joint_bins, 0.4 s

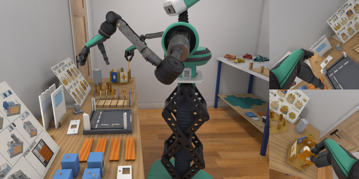R joints 44 95 -50 107 85 -41 9, 468 -442 201, 7 0 -100, 99 13 7, 0, tips 15 39 124, 24 53 125, 6 53 125, -10 38 59, -22 42 51. L joints 5 67 32 117 67 -97 19, 398 447 337, -1 0 -100, -99 -14 1, 96, tips 15 12 123, 21 -106 124, 4 -106 125, -13 -107 122, -28 -104 102. Torso joints 373. Base. Camera -20 1393 513, 23 -93 -30, -97 -23 -2

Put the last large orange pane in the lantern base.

126 127 126 128 125 133 131 1 128 128 128 128 128 128 128 128 128 128 128 128 128 128 128 128 128 128 128 128 128 128 255 128 128 128 128 128 128 128 128 128 128 128 128 128 128 128 128 128 128 128
